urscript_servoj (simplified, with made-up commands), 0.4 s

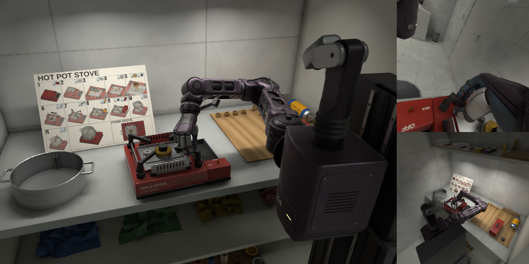R joints 91 103 -82 118 131 -75 -42, 302 -311 111, -13 18 -97, 53 84 9, 19, tips 12 24 104, 20 55 105, 5 55 105, -9 34 55, -18 33 49. Torso joints 538. Base. Camera 407 556 643, -13 -87 -47, -99 14 1
servoj([1.5944, 1.7983, -1.4232, 2.0578, 2.2829, -1.3036, -0.7247])
rq_move(196)
set_thumb([0.012, 0.024, 0.104])
set_index([0.020, 0.055, 0.105])
set_middle([0.005, 0.055, 0.105])
set_ring([-0.009, 0.034, 0.055])
set_little([-0.018, 0.033, 0.049])
set_torso([0.538])
set_base([0.000, 0.000, 0.0000])

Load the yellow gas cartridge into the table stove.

servoj([1.6232, 1.8157, -1.3191, 2.0235, 2.3177, -1.4094, -0.6531])
rq_move(45)
set_thumb([0.012, 0.000, 0.104])
set_index([0.020, 0.079, 0.105])
set_middle([0.005, 0.079, 0.105])
set_ring([-0.009, 0.033, 0.056])
set_little([-0.018, 0.033, 0.050])
set_base([0.000, 0.000, -0.0001])
